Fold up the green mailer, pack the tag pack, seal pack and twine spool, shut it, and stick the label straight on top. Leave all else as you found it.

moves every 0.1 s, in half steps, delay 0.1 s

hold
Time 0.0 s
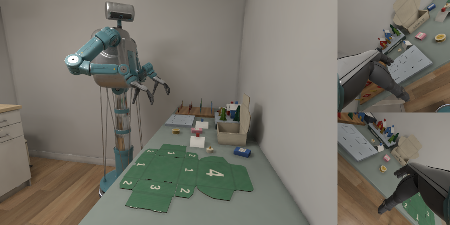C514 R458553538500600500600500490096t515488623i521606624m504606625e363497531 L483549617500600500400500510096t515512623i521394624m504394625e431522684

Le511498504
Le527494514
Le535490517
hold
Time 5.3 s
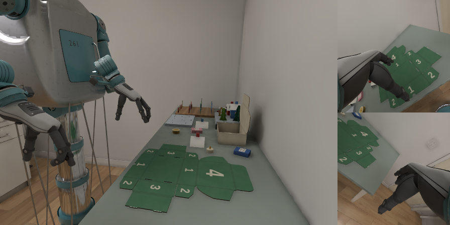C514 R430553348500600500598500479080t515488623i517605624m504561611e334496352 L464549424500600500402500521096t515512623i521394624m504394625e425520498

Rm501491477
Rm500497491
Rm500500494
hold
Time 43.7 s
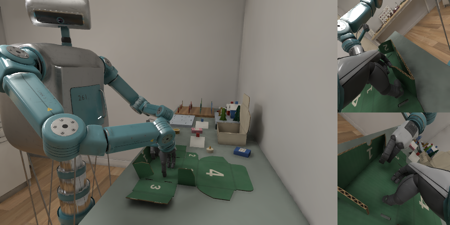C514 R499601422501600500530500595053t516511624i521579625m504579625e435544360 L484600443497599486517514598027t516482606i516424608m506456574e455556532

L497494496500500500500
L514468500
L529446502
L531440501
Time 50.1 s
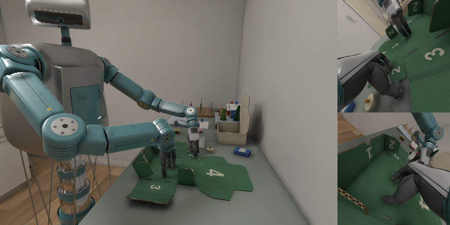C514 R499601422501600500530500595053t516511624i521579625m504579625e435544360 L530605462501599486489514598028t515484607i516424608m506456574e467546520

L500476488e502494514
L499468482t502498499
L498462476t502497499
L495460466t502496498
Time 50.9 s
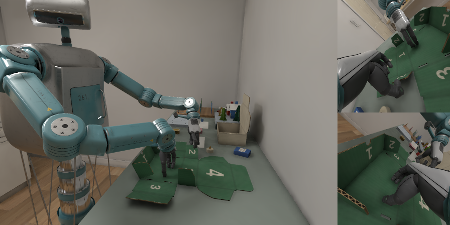C514 R499601422501600500530500595053t516511624i521579625m504579625e435544360 L528591455502599486490514598027t517482606i516424608m506456574e469543523

L489506441
L491518443t500501501
L492522447t500502501
L493524453t499502501
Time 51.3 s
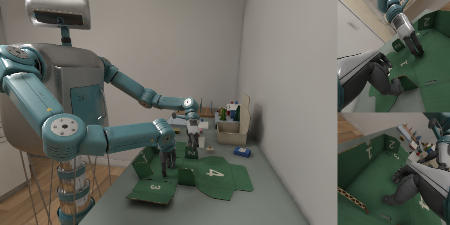C514 R499601421501600500530500595053t516511624i521579625m504579625e435544360 L526590443501599486490514598025t517480605i516424608m506456574e470544516

L495530458
L496538464t500502501
L498542472t500502501
L499538482
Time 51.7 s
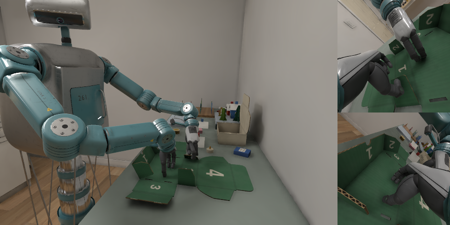C514 R499601421501600500530500595053t516511624i521579625m504579625e435544360 L524596434501599486490514598027t517482606i516424608m506456574e469545508

L501522492t499501500
L506486509
L507456521t499502500i499498500
L506454523t499509509i499492509
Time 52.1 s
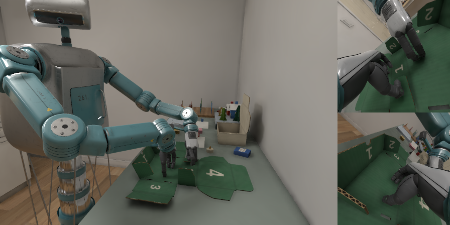C514 R499601421501600500530500595053t516511624i521579625m504579625e435544360 L523599432501599486490514598028t516483607i516424608m506456574e468545506

L502468514t499513515i499487517
L502476510t496515515i499484515
L504478510500498502500t498516509i500487508e507490521
L504478512499488508500t501514503i501486501e506492523
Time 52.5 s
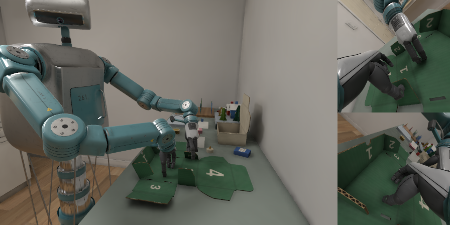C514 R499601421501600500530500595053t516511624i521579625m504579625e435544360 L524591436502599486490514598048t514496621i515409623m506456574e469544512

L504478514496478515500t504511500i501490499e499498522
L504480514495472519500t502506499
L504480514495470521500
L504480514495468521500
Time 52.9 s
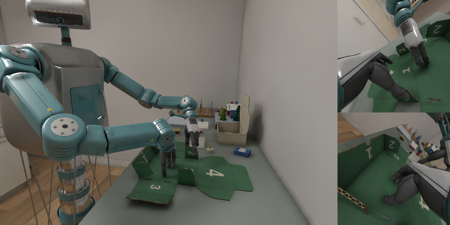C514 R499601421501600500530500595053t516511624i521579625m504579625e434544360 L524586439495599484475515596070t516511623i515395624m506456574e469544517

L504482515495468521500t500501500
L503482518495470521500
L503482518495470521500
L503482518495468521500
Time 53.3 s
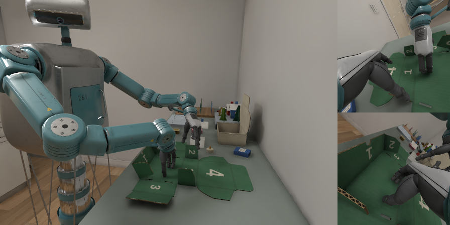C514 R499601421501600500530500595053t516511624i521579625m504579625e435544360 L523582442486597478454513588072t515512623i515395624m506456574e468544522

L503484520495468521500
L503484520495470521500
L503486522495470521500
L501488522495470521500
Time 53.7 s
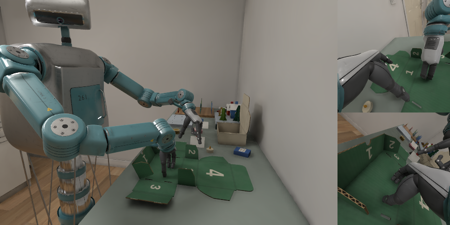C514 R499601421501600500530500595053t516511624i521579625m504579625e435544360 L523577446476592470432506573072t515512623i515395624m506456574e467545527

L500490524495470521500
L500492524497468521500
L500494524497470519500
L500498514498482512500
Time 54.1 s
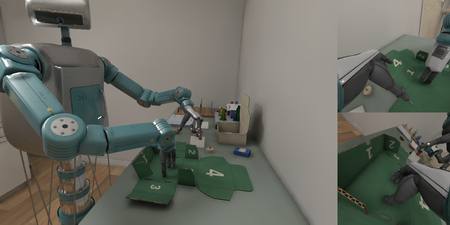C514 R499601421501600500530500595053t516511624i521579625m504579625e435544360 L522574451470587461417496555072t515512623i516395624m506456574e465545532

L503502504
hold
L504502499
L502502502498498502500
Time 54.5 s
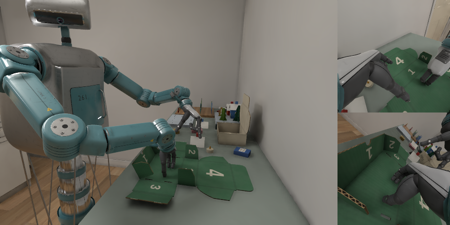C514 R499601421501600500530500595053t516511624i521579625m504579625e435544360 L522573453469585458413492548072t515512623i516395624m506456574e464546533

L502504512497488509500
L499506520496476515500
L497514523495470519500
L497522519495468521500
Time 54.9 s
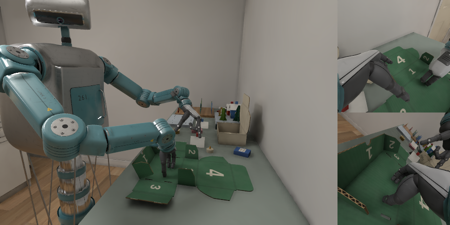C514 R499601421501600500530500595053t516511624i521579625m504579625e435544360 L522573455469583453409488540072t515512623i516395624m506456574e462546535

L498528512495468521500
L499528506495470521500
L498524502495470521500
L500518500497472521500e494506501
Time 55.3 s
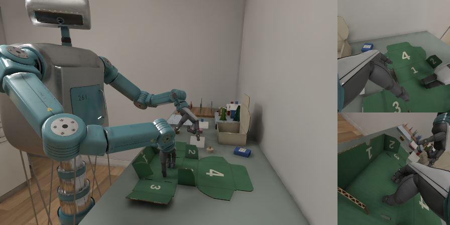C514 R499601421501600500530500595053t516511624i521579625m504579625e435544360 L520578458468576443405475519072t515512623i516395624m506456574e459550537

L502512500498482512500
hold
hold
hold
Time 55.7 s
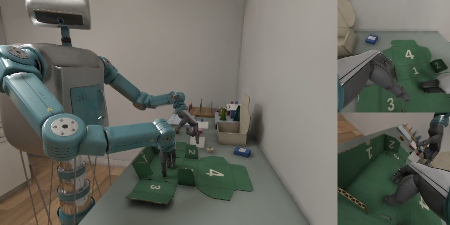C514 R499601421501600500530500595053t516511624i521579625m504579625e435544360 L520580458470572437406466507072t515512623i516395624m506456574e458551538

Lt500501500i500498499m500500501
Lt500506497i501492496m499496512
Lt498514492i503484491m498473534
Lt500520487i505480487m498435538
Lt501519486i505482487m499421521
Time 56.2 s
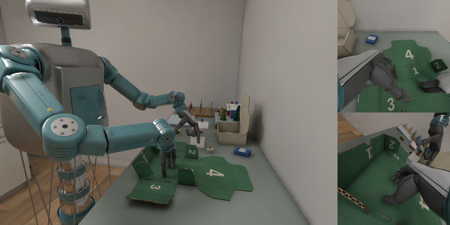C514 R499601421501600500530500595053t516511624i521579625m504579625e435544360 L520580458470572437406467507083t515518621i516388620m505452589e458551538

Lt499511491m500441502
Lt500505494i501495495
Li500499498m500489495
Lm500494497
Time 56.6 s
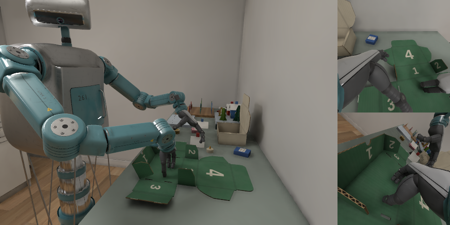C514 R499601421501600500530500595053t516511624i521579625m504579625e435544360 L520580458470572437406467507096t515536608i521370608m504376611e458551538

L503514495t500496505i500506505m500502504
L502536489i500505504m500504504
L504552485502498498500t500496504i500505504m500505504
L504556485501498496500i500501501m500501501
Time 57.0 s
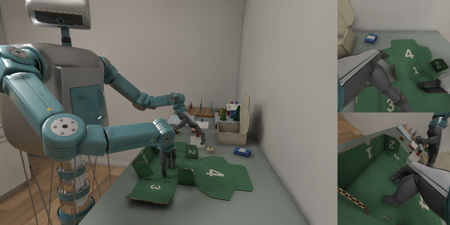C514 R499601421501600500530500595053t516511624i521579625m504579625e435544360 L520583457470572437406467507096t515533610i521374610m504374612e457552537

L499544478t500495502i500504502m500502501
L489524469499500496500t500498501i500499500m500501500
L482510473500500498500t500496502i500503502m500503501
L478502487500500502500t500501499i500499500m500500501
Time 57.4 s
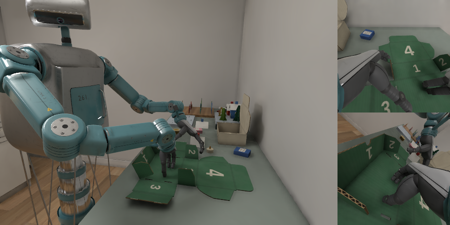C514 R499601421501600500530500595053t516511624i521579625m504579625e435544360 L519591452472573437405469506096t515529612i521377612m504376613e455555533

L476496500t500500501i500501501m500500501
L475492508500504500500t500498502i500502501m500502501
L473488508500506498500t500496503i499505503
L468488503499502496500t500502499i499503502m500502500
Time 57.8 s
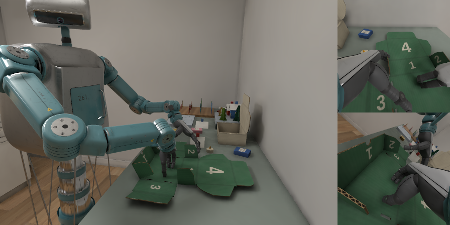C514 R499601421501600500530500595053t516511624i521579625m504579625e435544360 L514590451472573438405470507096t515529613i522374611m504375613e453556535

L464488500499500496500t500503498i497505503
L457488499499498496500m501500500
L453490499502498498500i496508504
L452496502502496502500i495509505m502503502
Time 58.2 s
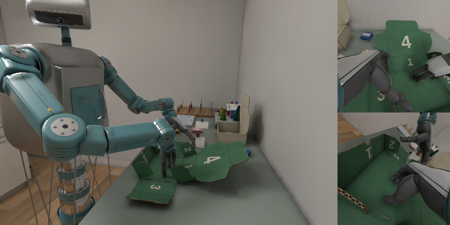C514 R499601421501600500530500595053t516511624i521579625m504579625e435544360 L507586452476574437404475507096t515530613i524372610m503374612e448557540

L452502502501496504500i495509505
L452508502501494506500i495509505m502505503
L454516501501494504500i494508504m502506503
L458524501502494502500m502507503
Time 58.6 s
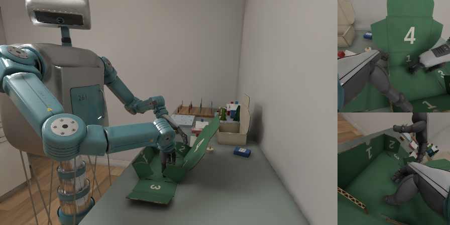C514 R499601421501600500530500595053t516511624i521579625m504579625e435544360 L498584453480575437403476503096t515530612i523377613m503373612e443559543

L465528499502496498500i494503501
L474530500501496494500m503507503
L480532499500498488500i495498499m503508504
L486536498499500478500i495496498e459510510
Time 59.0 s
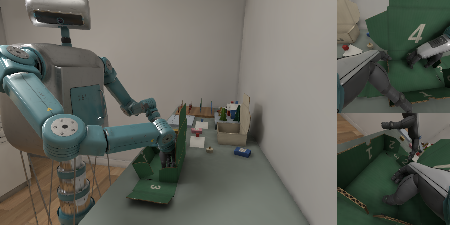C514 R499601421501600500530500595053t516511624i521579625m504579625e435544360 L491588454487576437402482499096t515530613i521383616m503374613e435562545

L492532499499500478500t500495503i498502502m501509505
L502522500500500488500i499504503m501508505
L511512502500498498500t500491506m501513508
L514506502501498504500t499497503i498505503m501508504
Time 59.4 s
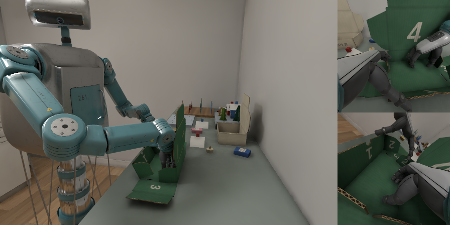C514 R499601421501600500530500595053t516511624i521579625m504579625e435544360 L490591454500577436400499498096t516528614i523381616m503375614e428564546

L514504502501498506500t498502498i497505503m501511506
L514504500501498508500t498503497m502508504
L514506500i497504503m502512507
L512506500499498506500t499501499i497503502m502507504
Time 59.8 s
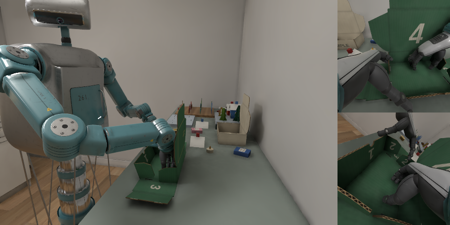C514 R499601421501600500530500595053t516511624i521579625m504579625e435544360 L492590454501577436400498496096t516529613i524388620m502382620e430564546

L510508500i497503502m502507503
L506510499501500506500i497501500m502503500
Lt500495503i496502501m502505501
hold
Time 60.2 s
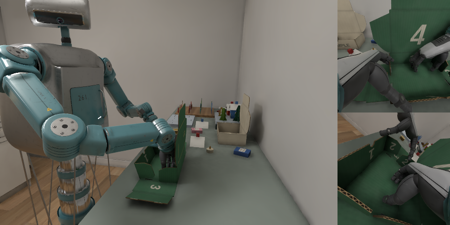C514 R499601421501600500530500595053t516511624i521579625m504579625e435544360 L494590454501577436400497495096t515531612i525392623m502387622e430564545

Lt500495503i497502501
Lt500495503i497503501m502506502
Lt499496502i497503501m502506502
Lt499495502i497504501m502507502
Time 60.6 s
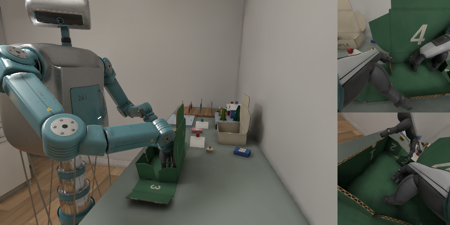C514 R499601421501600500530500595053t516511624i521579625m504579625e435544360 L494590454500577436400496495096t516525615i524394624m502388623e431564545

Lt499495502i497505502m502508503
Lt499495502i497505502
Lt499492503i497508502m502510502
Lt499492503i496508502m502510502
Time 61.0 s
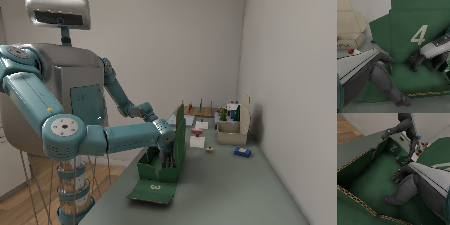C514 R499601421501600500530500595053t516511624i521579625m504579625e435544360 L494590454501577436400497495096t516520618i525396625m502390624e431564545

Lt500492503i497508502m502511502
R495530495t500507500 Lt500493503i497507502m502511502
R495510495t499505500i500499500m500501500 Lt500493502i497508501m502511501
R493482493t499504500i500497500m500498500 Lt500492502i497507501m502512501
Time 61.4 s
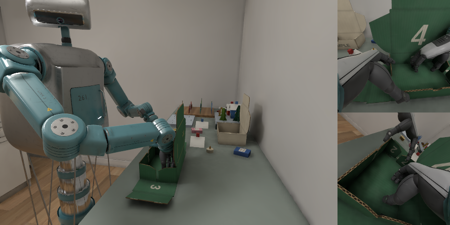C514 R499601421501600500530500595053t516511624i521579625m504579625e435544360 L494590455501577437400497495096t516513621i524403627m502392624e431564545

R488440490504498499500t500504500m500498500e497476468 Lt500492501i497505500m502512501
R485402484510496496500t501514498i500491499m500494499e495464452 Lt500491502i497504500m502512501
R479396469510496498500t502524495i500485497m500491498 Lt499496501i497501499m502510501
R476404451510496498500t500501500i500499500m500499500 Lt499500500i498497499
